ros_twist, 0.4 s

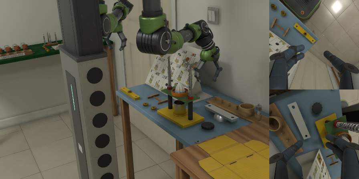R 435 -86 199, -11 -1 -99, -97 23 11, 58, tips 0 -38 145, 12 37 146, -12 37 147. L 222 448 280, 0 0 -100, -62 78 0, 49, tips 0 33 145, 12 -32 146, -12 -32 146. Base. Camera -492 -1212 732, 41 84 -37, 89 -46 -7

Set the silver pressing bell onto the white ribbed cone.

right_twist: {linear: {x: 0.073, y: -0.089, z: -0.176}, angular: {x: 0.05, y: 0.00, z: 0.44}}
right_gripper: {position: 0.058}
right_thumb: {thumb_x: 0.000, thumb_y: 0.000, thumb_z: 0.000}
right_index: {index_x: 0.000, index_y: 0.000, index_z: 0.000}
right_middle: {middle_x: 0.000, middle_y: 0.000, middle_z: 0.000}
left_twist: {linear: {x: 0.000, y: 0.000, z: 0.000}, angular: {x: 0.00, y: 0.00, z: 0.00}}
left_gripper: {position: 0.049}
left_thumb: {thumb_x: 0.000, thumb_y: 0.000, thumb_z: 0.000}
left_index: {index_x: 0.000, index_y: 0.000, index_z: 0.000}
left_middle: {middle_x: 0.000, middle_y: 0.000, middle_z: 0.000}
cmd_vel: {linear: {x: 0.000, y: 0.000}, angular: {z: 0.000}}
